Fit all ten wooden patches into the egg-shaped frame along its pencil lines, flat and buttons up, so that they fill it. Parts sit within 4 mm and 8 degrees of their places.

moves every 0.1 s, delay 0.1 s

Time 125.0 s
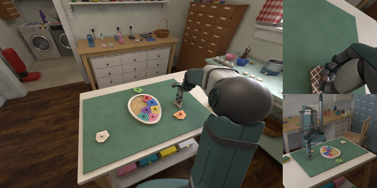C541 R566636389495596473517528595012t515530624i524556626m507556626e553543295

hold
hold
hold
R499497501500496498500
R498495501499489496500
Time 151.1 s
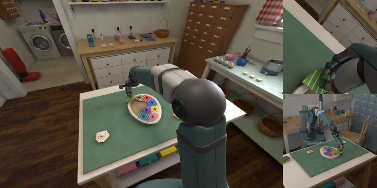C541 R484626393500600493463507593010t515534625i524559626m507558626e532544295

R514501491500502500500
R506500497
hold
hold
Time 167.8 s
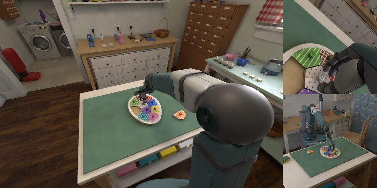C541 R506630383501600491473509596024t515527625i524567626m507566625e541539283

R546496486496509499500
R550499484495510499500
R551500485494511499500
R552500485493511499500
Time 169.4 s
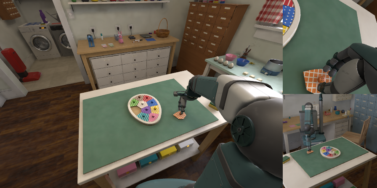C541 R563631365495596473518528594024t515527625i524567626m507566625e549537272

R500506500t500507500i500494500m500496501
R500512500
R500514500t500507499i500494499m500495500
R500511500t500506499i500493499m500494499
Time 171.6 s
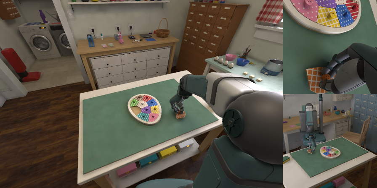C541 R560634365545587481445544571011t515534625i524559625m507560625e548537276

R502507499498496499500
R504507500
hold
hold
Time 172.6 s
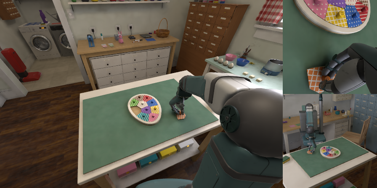C541 R561636365548586482441546566012t514532625i523557625m507560625e548538279

R500494502506513503500t500494500i500506500m500505500
R501495502510521505500t501493499i500508500m500507500
R503497501513528508500t501496499i500507500m500504500
R505498501515534511500t501499499i500505500
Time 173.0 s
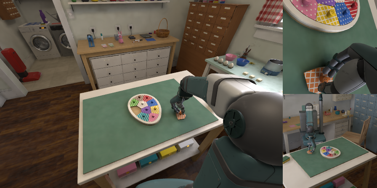C541 R561635365541589482452538579022t514526625i523562625m507565625e548537275

R506499501515537514500t500501500i501502501
R505501499512536515500
R505503498510532514500
R504504498507524512500
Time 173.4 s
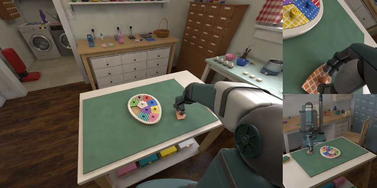C541 R562635366515598486493515599026t515526624i524567625m507567625e548536268

R503503499504517509500
R502501500502509505500i500501500
hold
hold
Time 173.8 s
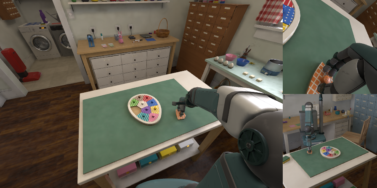C541 R563636365499600491518509598026t515526625i524567626m507567625e548536266

R501501499500500500500t500506500i500494500m500496500
R502501499i500494500
Rt500506500i500494500m500495500
Rt500505500i499494500m500495500
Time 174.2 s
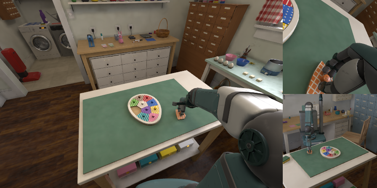C541 R563636365498600492519509598018t515531625i524563626m507564625e548536266

Rt500505500i500494500m500495500
Rt500505500i500494500m500495500
Rt500500499i500499499m500495500
Rt500504499i499497499m499499500
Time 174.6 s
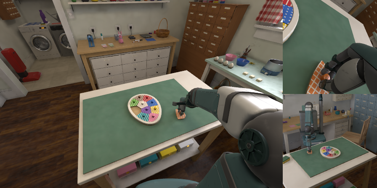C541 R563636365499600492519509598010t515533625i525558626m507559626e548536266

hold
hold
Rm500500499
R500499501
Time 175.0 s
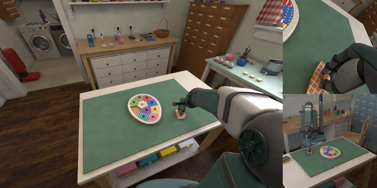C541 R563636365499600492519509598010t515533625i524558626m506559626e548536266

R500492501
R497484500500499500500
R485479501500496500500
R469478503500492500500
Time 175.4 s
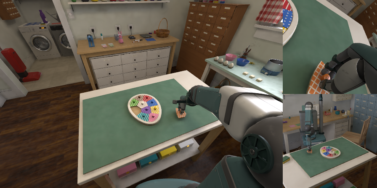C541 R562632365499600492518508598010t514534625i524558626m506559625e547536264

R452484506500487500500
R439492507500484500500
R431498507500483501500
R428501507500483501500
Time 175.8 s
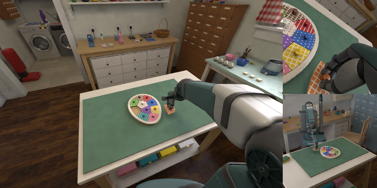C541 R542626368501600491499509600010t514534625i524558626m506559625e547536262

R427500507501483501500
R427501507501483501500
R430500506501485501500
R435501505500487501500
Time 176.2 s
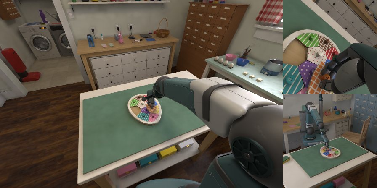C541 R514626371502600492474508596010t514534625i524558626m506559625e545536268

R448501503500490501500
R463501502501493501500
R479500500
hold
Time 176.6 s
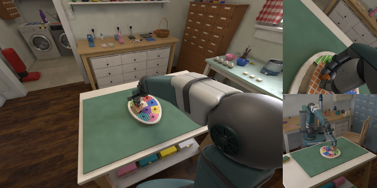C541 R496626372502600493462507592010t514534625i524558626m506559625e541537275

R497500499500500500500
hold
R499500500500500500500
R500501500
R501506500500504502500
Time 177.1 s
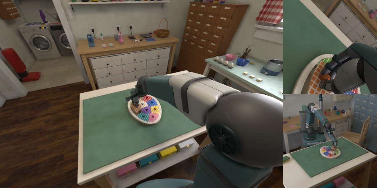C541 R495626372502600493462507592010t514534625i524558626m506559625e541537276

R501511499499507504500
R501513499499505503500
R500511500
R500509500
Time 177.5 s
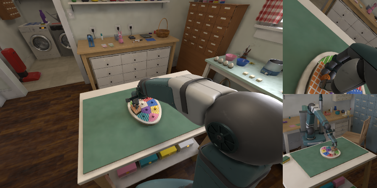C541 R495630372498600492467507594010t514534625i524558626m506559625e540538277

R500507500
R501506500
R501505500
R500503500
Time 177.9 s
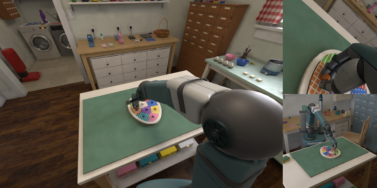C541 R495633372498600492467507594010t514534625i524558626m506559625e540538278

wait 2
Rt501503499
Rt501501500i500499500
Rt500499500i500501500m500501500
Rt500497500i500504500m500504500
Rt500495500i500506500m500506500
Rt500488499i500514499m500513500
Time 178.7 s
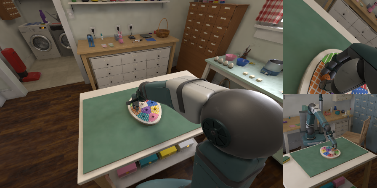C541 R495634372498600492467507594013t514532625i524559626m506560625e540538278

Rt501490499i500511499m500509500
Rt501494499
Rt501498500i500502500
hold
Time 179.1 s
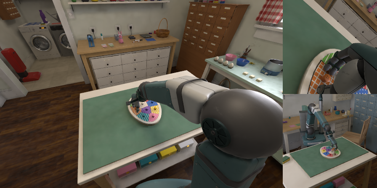C541 R495634372498600492467507594034t515522624i524571625m506571625e540538278

R500499500
R500494500
R500487500
R501480500
R501473500501500500500
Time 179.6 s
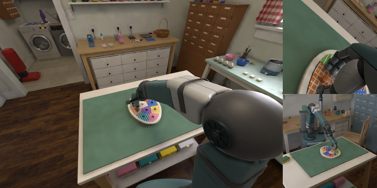C541 R495633372498600492467507594035t515522624i524572625m506571625e540538277

R502463499502499500500
R503453498504498500500
R507446497505498500500
R513446496506499500500
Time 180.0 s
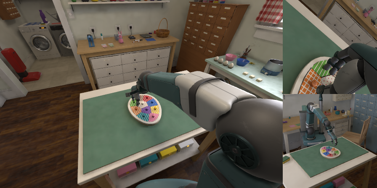C541 R496617372498600495466504594035t515522624i524572625m506572625e543536270

R524457493505502500500
R534472491504504499500
R534486492503505499500
R529496494502505500500
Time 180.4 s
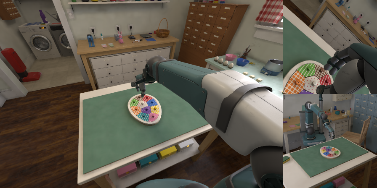C541 R505599369498600503468496595035t515522624i524572625m506572625e548536259

R517500497
hold
hold
R501501500500500500500
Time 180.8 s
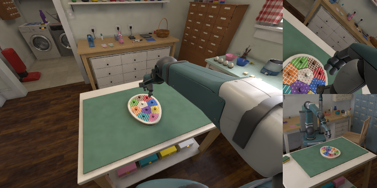C541 R512598367498600505472495596035t515522624i524572625m506572625e549536254

R501500500
hold
hold
hold
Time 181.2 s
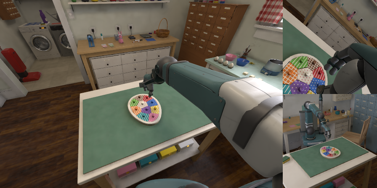C541 R512598368498600505472495596035t515522624i524572625m506572625e549536254

hold
hold
hold
hold
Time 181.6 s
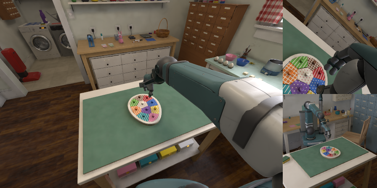C541 R512598368498600505472495596035t515522624i524572625m506572625e549536254

hold
hold
hold
hold
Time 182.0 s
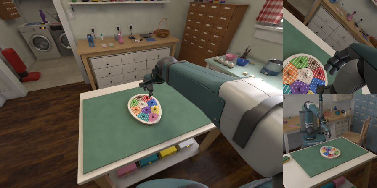C541 R512598368498600505472495596035t515522624i524572625m506572625e549536254

done
